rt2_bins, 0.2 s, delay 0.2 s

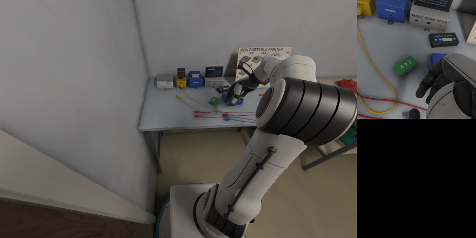R 578 -182 84, -24 39 -89, 92 -20 -34, 12, tips 24 43 155, 25 91 157, 9 61 105, -14 57 94, -30 56 85. Base. Camera 21 151 562, 68 -4 -73, -5 -100 0

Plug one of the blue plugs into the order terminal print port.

0 125 126 126 129 125 130 233 128 128 128 128 128 128 128 128 128 128 128 128 128 128 128 128 128 128
